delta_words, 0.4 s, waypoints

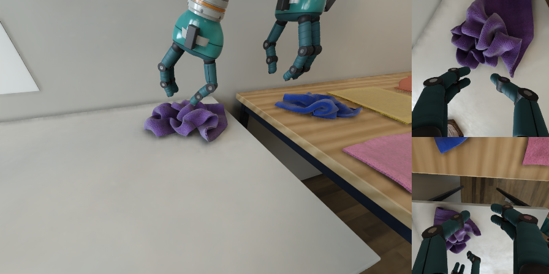R 167 81 381, 0 100 0, 43 0 -90, 37, tips 0 -27 145, 12 26 147, -12 27 147. L -48 124 352, -32 94 15, 89 35 -28, 36, tips 0 27 145, 12 -26 147, -12 -26 147. Base. Head -5 34. Camera 1061, 0 56 83, 100 0 0

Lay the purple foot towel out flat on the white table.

R left 21 down 4 near 1 tipaway 1 cw 3 open 1t500499501i500500501m500500500 L left 29 down 2 away 3 ccw 27 tipright 9 open 1t500500500i500500500m500500500 B500500500
